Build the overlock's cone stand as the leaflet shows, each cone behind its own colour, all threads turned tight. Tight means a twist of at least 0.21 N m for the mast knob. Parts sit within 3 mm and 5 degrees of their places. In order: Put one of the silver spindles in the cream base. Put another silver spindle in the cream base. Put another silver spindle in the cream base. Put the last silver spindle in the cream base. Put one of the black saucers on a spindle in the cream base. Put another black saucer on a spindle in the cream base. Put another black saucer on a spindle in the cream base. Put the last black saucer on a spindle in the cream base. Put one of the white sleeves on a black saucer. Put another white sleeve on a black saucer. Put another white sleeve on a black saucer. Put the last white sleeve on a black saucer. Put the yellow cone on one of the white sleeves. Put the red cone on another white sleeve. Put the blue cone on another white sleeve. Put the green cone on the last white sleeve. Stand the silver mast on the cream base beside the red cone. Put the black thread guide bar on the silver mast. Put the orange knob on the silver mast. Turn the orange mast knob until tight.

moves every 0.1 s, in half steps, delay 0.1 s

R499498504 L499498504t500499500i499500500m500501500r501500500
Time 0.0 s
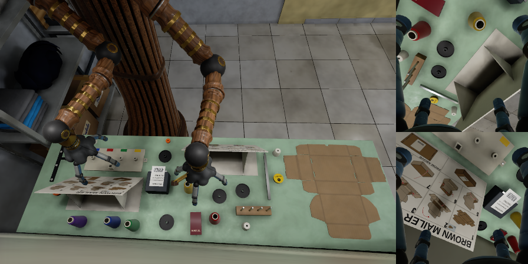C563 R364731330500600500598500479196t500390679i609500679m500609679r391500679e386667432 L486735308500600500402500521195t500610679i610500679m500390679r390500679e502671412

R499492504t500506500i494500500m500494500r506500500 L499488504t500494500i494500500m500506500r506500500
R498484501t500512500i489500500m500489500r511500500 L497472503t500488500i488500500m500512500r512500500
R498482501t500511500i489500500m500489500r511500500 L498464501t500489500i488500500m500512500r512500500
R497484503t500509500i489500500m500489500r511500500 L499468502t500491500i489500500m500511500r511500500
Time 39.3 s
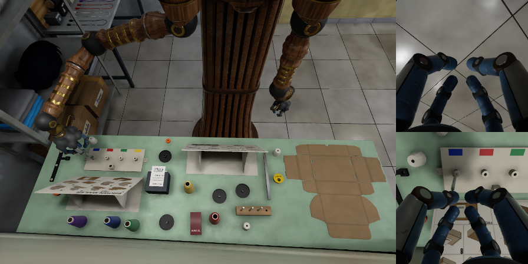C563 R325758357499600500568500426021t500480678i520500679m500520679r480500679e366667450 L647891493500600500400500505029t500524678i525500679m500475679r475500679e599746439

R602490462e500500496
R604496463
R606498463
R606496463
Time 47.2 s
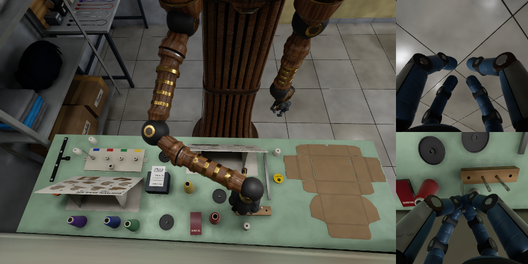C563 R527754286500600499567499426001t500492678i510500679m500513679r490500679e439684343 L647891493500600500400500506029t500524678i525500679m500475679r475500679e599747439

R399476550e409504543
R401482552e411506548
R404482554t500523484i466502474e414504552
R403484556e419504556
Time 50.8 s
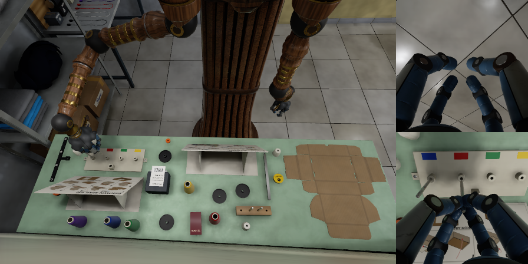C563 R339766359501600500567499426001t500492678i510500679m500513679r490501679e368670455 L647891493500600500400500506029t500524678i525500679m500475679r475500679e599746439

hold
hold
hold
hold
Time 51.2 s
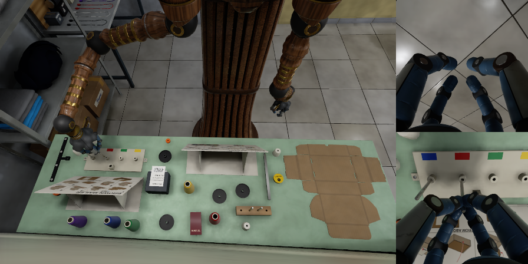C563 R339766359500600500567500426001t500492678i510500679m500513679r490501679e368671456 L647891493500600500400500505029t500524678i525500679m500475679r475500679e599746439

hold
R504498500
R505498498
Rt500521486i466504473m501464472r534502474
hold
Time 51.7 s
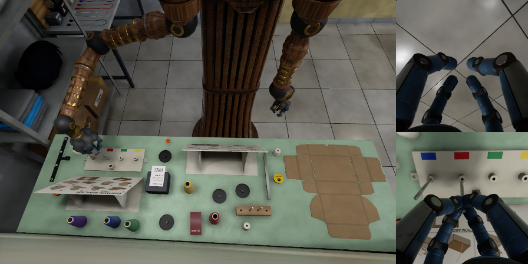C563 R340766358500600500567500426001t500492678i510500679m500513679r490501679e368671455 L647891493500600500400500505029t500524678i525500679m500475679r475500679e599746439

hold
R504506502
R505516504
R505518504
R502518501
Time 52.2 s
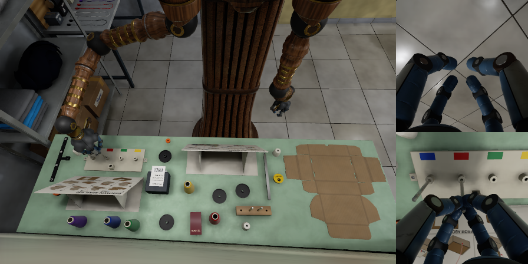C563 R340768359500600500567500426001t500492678i510500679m500513679r490501679e369672455 L647891493500600500400500505029t500524678i525500679m500475679r475500679e599746439

R500518500
R501520503
R501520503
R502518501
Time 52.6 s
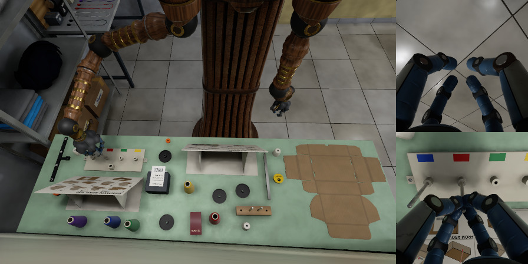C563 R340774359500600500567500426001t500492678i510500679m500513679r490501679e370675454 L647891493500600500400500505029t500524678i525500679m500475679r475500679e599746439

hold
R502500501
hold
hold
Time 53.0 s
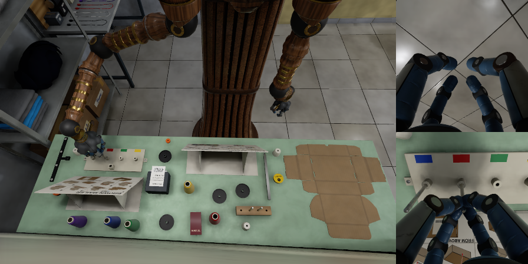C563 R340775359500600500567500426003t500491679i511500679m500513679r490501679e370676454 L647891493500600500400500505029t500524678i525500679m500475679r475500679e599746439

Rt500511494i481503488m501480488r518501489
Rt500499500i499500500m500499500r501500500
Ri501500500m500501500r499500500
R502502501t500499500i501500500m500501500r499500500
Rt500499499i501500499m500502499r498500499
Rt500498499i502500499m500502499r498500499
Rt500489500i508500499m500508499r492500499
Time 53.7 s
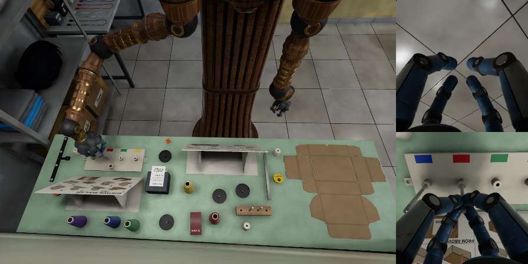C563 R340776359500600500567500426007t500489678i513500679m500516679r487500679e370676454 L647891493500600500400500505029t500524678i525500679m500475679r475500679e599747439

Rt500490500i509500499
Rt500493500i506500500m500505500
Ri502500501m500500501
R502484501t500500501m500498501r499500501e494486499
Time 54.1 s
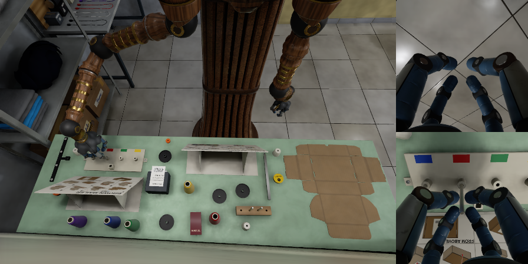C563 R340776359500600500567500426023t500480678i521500678m500522679r480500678e370676454 L647891493500600500400500505029t500524678i525500679m500475679r475500679e599746439

R502460501
R509436500
R522416494
R546422485
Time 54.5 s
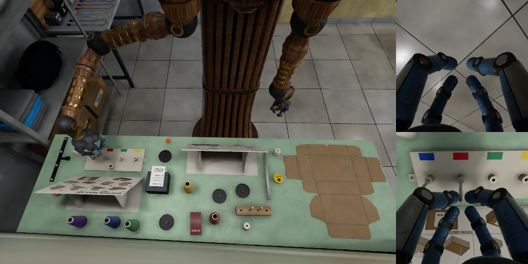C563 R342763358500600499567500426021t500480679i520500679m500520679r480500679e368670457 L647891493500600500400500506029t500524678i525500679m500475679r475500679e599747439

R576450472e492480492
R597476464e494494478
R604490463e499508473
R602496462e500514470
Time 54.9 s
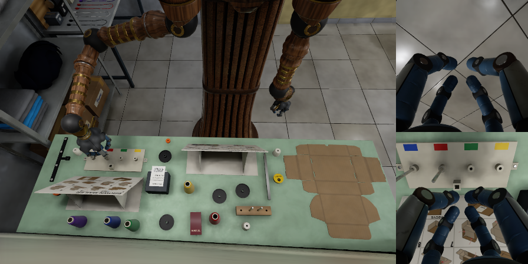C563 R361756351500600500567500426021t500480679i520500679m500520679r480500679e367668453 L647891493500600500400500505029t500524678i525500679m500475679r475500679e599747439

R602498462
R603498464
R603496464
R603496464e501512448
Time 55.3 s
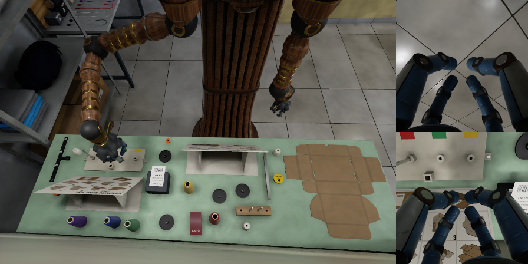C563 R383756343500600500567500426021t500480679i520500679m500520679r480500679e367672445 L647891493500600500400500505029t500524678i525500679m500475679r475500679e599746439

R604496463e503514443
R603494464e508520438
R603496464e511522435
R603496464
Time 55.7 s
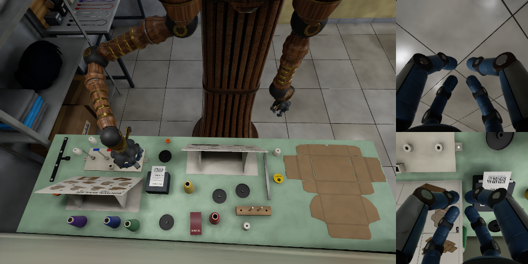C563 R406755334500600500567500425021t500480679i520500679m500520679r480500679e369676431 L647891493500600500400500506029t500524678i525500679m500475679r475500679e599747439

R601496464
R601496464
R603496464
R603494464e527514418
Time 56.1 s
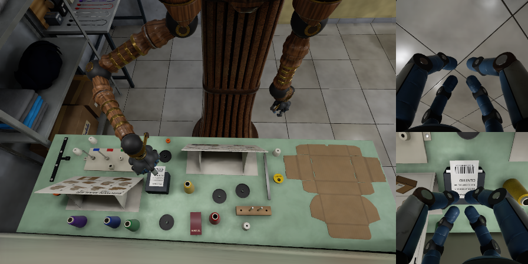C563 R428755326500600500567500425021t500480679i520500679m500520679r480500679e374681414 L647891493500600500400500505029t500524678i525500679m500475679r475500679e599746439

R603494464
R602496466
R602496466
R603496464e547512414
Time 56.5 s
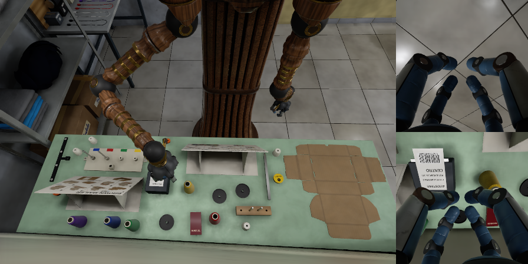C563 R448754319500600500567500426021t500480679i520500679m500520679r480500679e380684400 L647891493500600500400500505029t500524678i525500679m500475679r475500679e599746439

R603496464
R601496464
R601496464
R602496466e565504422
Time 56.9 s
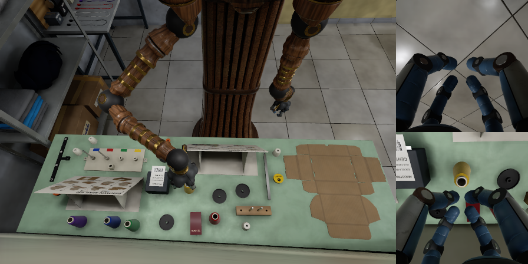C563 R474754309500600500567500426021t500480679i520500679m500520679r480500679e395687376 L647891493500600500400500506029t500524678i525500679m500475679r475500679e599747439

R602496466
R600496465
R601496464
R601494464e579494434
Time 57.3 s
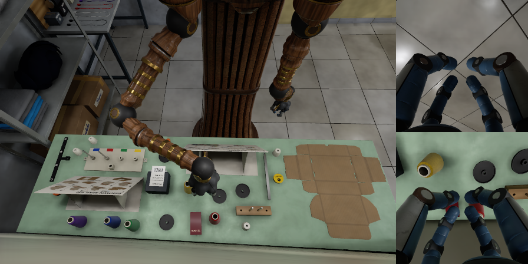C563 R494753302500600501567501426021t500480679i520500679m500520679r480500679e407688364 L647891493500600500400500505029t500524678i525500679m500475679r475500679e599747439

R600496465e580488437
R600496465e584490443
R600496465e586490448
R599494465
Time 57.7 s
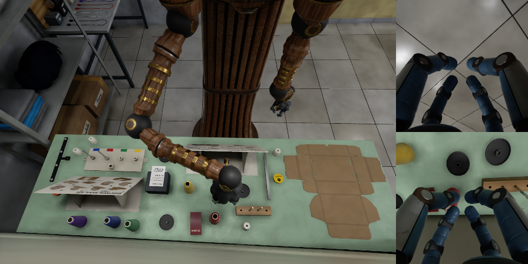C563 R519752293500600501567501425021t500480679i520500679m500520679r480500679e431685347 L647891493500600500400500505029t500524678i525500679m500475679r475500679e599746439

R599496465
R597496464
R591496466e590478465
R576496472
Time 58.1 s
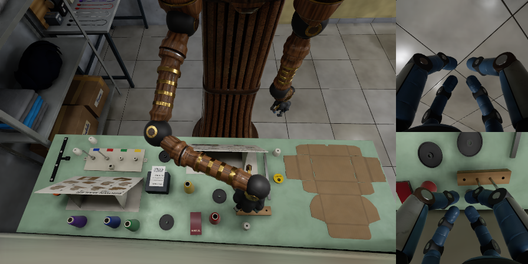C563 R541752285500600501567501426021t500480679i520500679m500520679r480500679e452681338 L647891493500600500400500505029t500524678i525500679m500475679r475500679e599747439

R552496481
R526496490
R506496496
hold
